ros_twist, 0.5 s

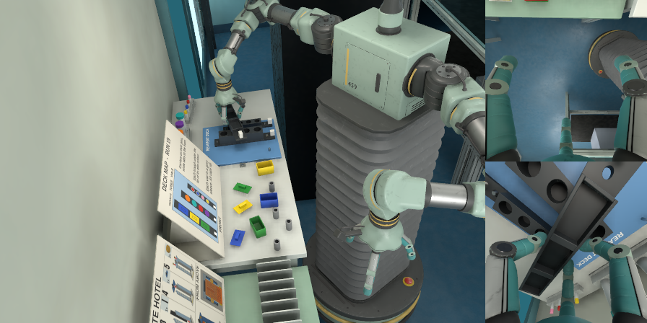R 291 -518 96, 0 0 -100, 95 -30 0, 45, tips 0 -39 147, 20 17 144, -20 16 144. L 456 381 270, 0 0 -100, 0 -100 0, 142, tips 0 82 147, 71 -41 147, -71 -41 147. Base. Camera 962 723 1136, -36 -64 -67, -81 57 -11

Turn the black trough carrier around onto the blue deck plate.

right_twist: {linear: {x: 0.038, y: 0.164, z: 0.000}, angular: {x: -0.01, y: -0.01, z: 1.37}}
right_gripper: {position: 0.031}
right_thumb: {thumb_x: 0.000, thumb_y: 0.000, thumb_z: 0.000}
right_index: {index_x: 0.004, index_y: -0.002, index_z: 0.002}
right_middle: {middle_x: -0.003, middle_y: 0.001, middle_z: 0.002}
left_twist: {linear: {x: 0.000, y: 0.001, z: 0.000}, angular: {x: 0.00, y: 0.00, z: 0.00}}
left_gripper: {position: 0.142}
left_thumb: {thumb_x: 0.000, thumb_y: 0.000, thumb_z: 0.000}
left_index: {index_x: 0.000, index_y: 0.000, index_z: 0.000}
left_middle: {middle_x: 0.000, middle_y: 0.000, middle_z: 0.000}
cmd_vel: {linear: {x: 0.000, y: 0.000}, angular: {z: 0.000}}
